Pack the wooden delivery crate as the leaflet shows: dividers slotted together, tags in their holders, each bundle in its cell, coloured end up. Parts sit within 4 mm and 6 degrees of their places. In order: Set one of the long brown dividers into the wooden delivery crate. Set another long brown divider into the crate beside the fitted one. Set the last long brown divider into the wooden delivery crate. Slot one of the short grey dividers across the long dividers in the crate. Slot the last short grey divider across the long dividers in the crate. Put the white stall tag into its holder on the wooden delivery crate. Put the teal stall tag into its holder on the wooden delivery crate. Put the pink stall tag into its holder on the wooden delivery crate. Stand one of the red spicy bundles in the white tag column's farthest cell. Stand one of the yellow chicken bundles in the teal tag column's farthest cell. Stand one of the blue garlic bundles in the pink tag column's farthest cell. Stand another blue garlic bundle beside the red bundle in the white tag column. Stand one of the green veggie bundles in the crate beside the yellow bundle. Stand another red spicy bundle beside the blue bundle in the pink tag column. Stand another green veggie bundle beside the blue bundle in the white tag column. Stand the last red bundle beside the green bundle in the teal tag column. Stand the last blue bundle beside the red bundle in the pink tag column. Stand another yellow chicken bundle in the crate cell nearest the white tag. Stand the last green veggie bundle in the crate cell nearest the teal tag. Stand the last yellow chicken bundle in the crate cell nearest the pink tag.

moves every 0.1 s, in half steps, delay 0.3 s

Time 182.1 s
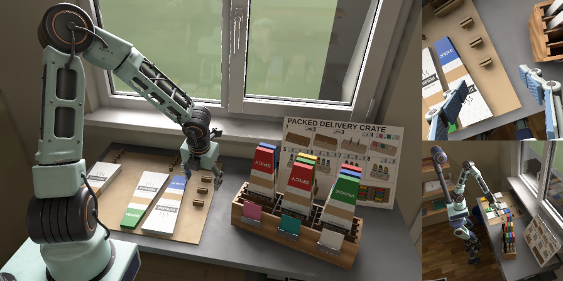C533 R489668442502596528592510462091e425542406

R423556537458484502500
R441564527462486501500
R465560516476490502500
R488548506490496503500
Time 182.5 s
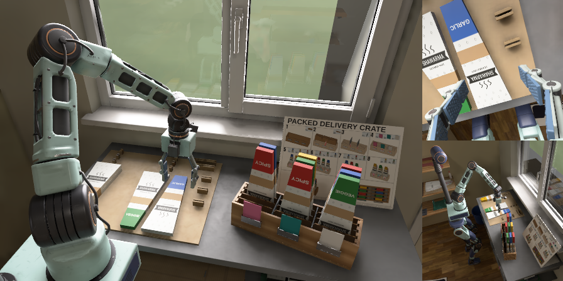C533 R469676453495600495596504471091e409557422

R500526500
hold
R500500500
hold
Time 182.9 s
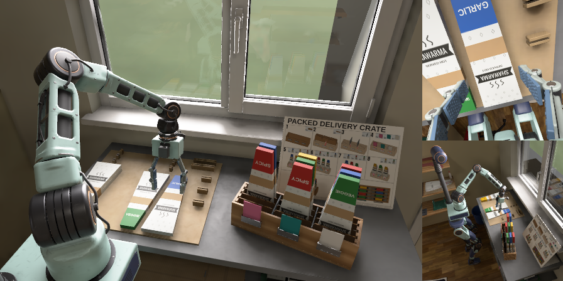C533 R461689457495596474598499478091e405572433

R500504500
R498518499
R498536499
R500548500
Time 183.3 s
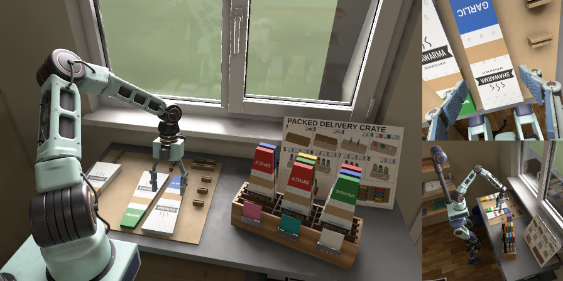C533 R461690457495597475598500478091e405573433

R500548500e501530516
R500540497e500526513
R500532500e503518510
R500518500e501510506
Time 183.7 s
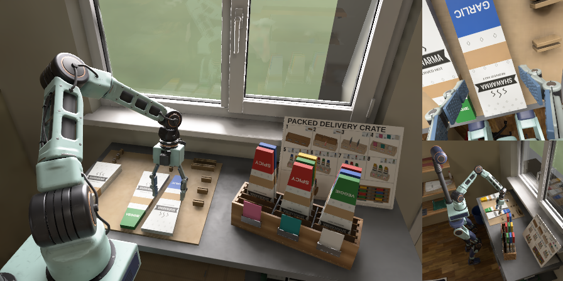C533 R461697457495597475598500478091e406577436

hold
R500500500
R502500501500500500481
hold
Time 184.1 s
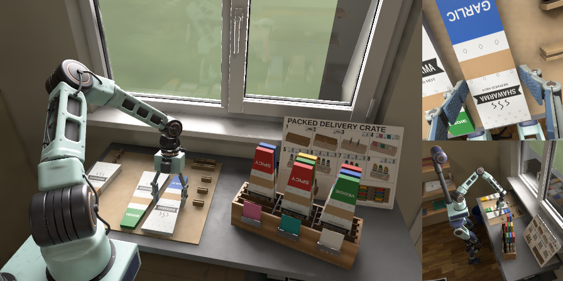C533 R461704457495597475598500478091e406581438

hold
hold
hold
hold
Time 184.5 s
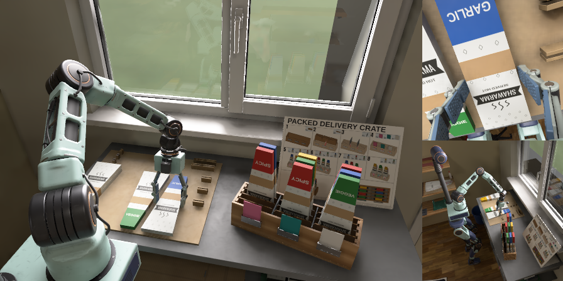C533 R461704457495597475598500478086e406581438

hold
hold
R500474500503500500500
R505446496506498499496
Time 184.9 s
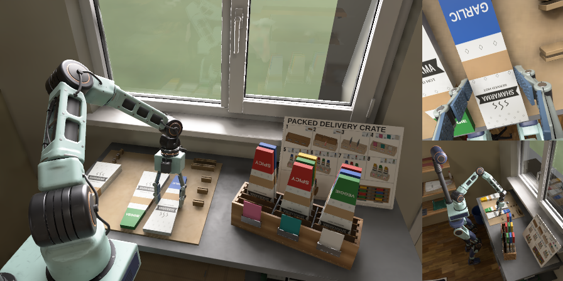C533 R461703457495597475598500478076e406581438

R525422487521496499500
R548416474534494499500
R565414462540494501500
R567424456540494501500
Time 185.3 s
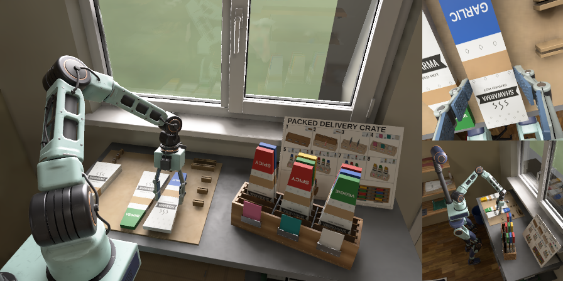C533 R461698457495597477598500479075e406576436

R568428454541496499500
R569428450541498499500
R569428447542500498500e569432392
R568428449542504498500e557448395
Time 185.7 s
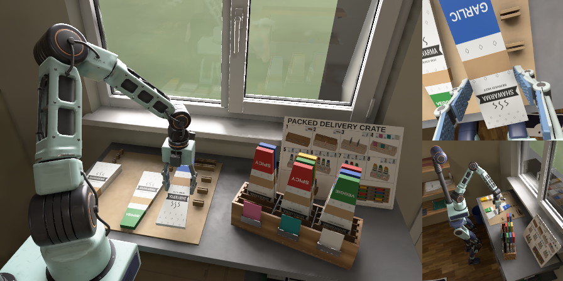C533 R474680449496600506599505484075e416552418

R568430449541506496500e548462403
R570428448543510493500e539474417
R570430453545512492500e532484436
R570432456545516492500
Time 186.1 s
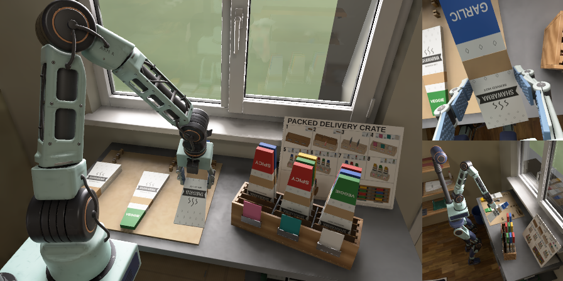C533 R488665437498592538599508485075e431536394

R570436458544518489500
R573440465542522485500
R576446473543524480500
R578456484543526478500
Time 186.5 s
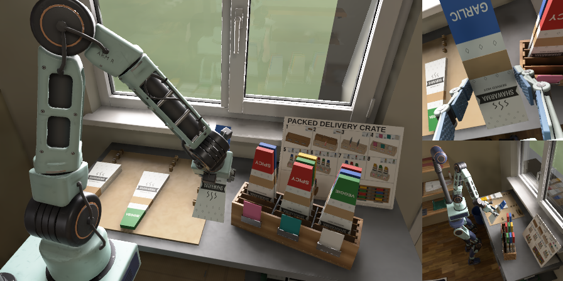C533 R503650426508574566597508479075e439532380

R580472501541528473500
R575492515537526475500
R553514523522516484500
R528526526511506493500
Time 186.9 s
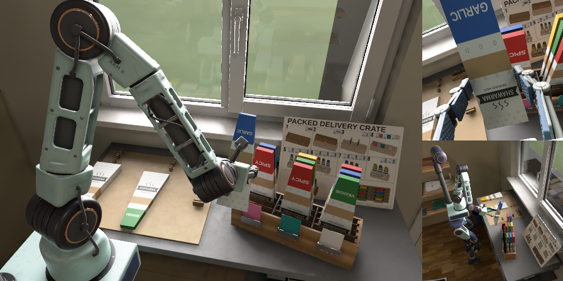C533 R520637420531547583593503464075e449535381

R508518519504502498500
hold
hold
R497500500
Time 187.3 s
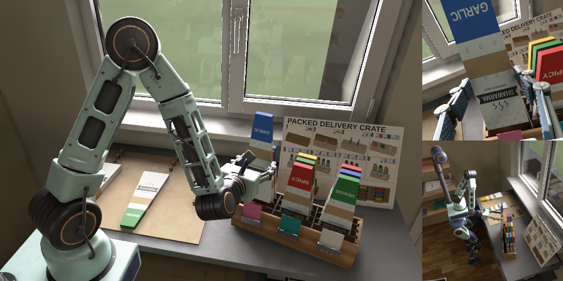C533 R532638424546526585588498453075e463545392

hold
hold
R509518517504500498500
R517534533505500496500
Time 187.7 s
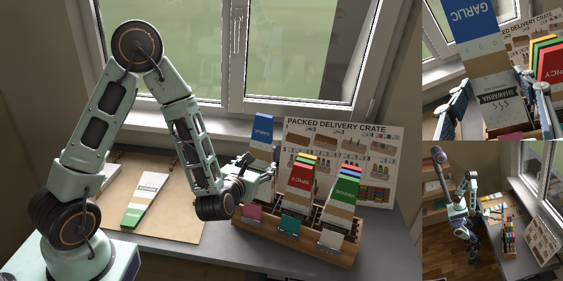C533 R532639424547526585588498452075e464546393

R515544529
R506542512
R502544501e533546526
R500556500
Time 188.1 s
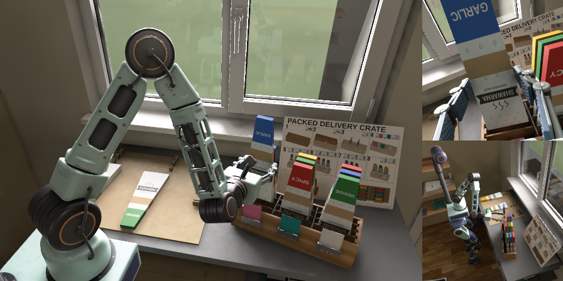C533 R535644429547523585588498452075e468550397

R499570502
R500580500
R500580500
R500570500
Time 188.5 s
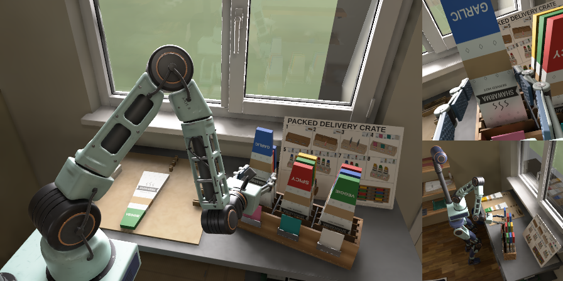C533 R535656430547523585588497452075e476560403

R498550499500500500500
R498530499
R498514499
R500504500e505500494
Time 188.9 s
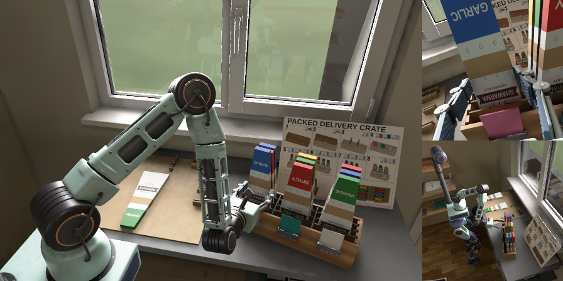C533 R535672430547523585588497453075e487576406

hold
hold
R500500500500500500522
hold
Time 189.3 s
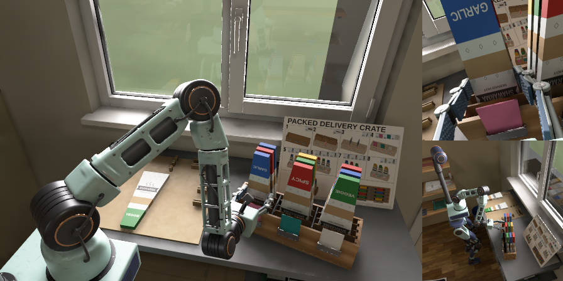C533 R535675430547523585588497452075e489580406

hold
hold
hold
hold
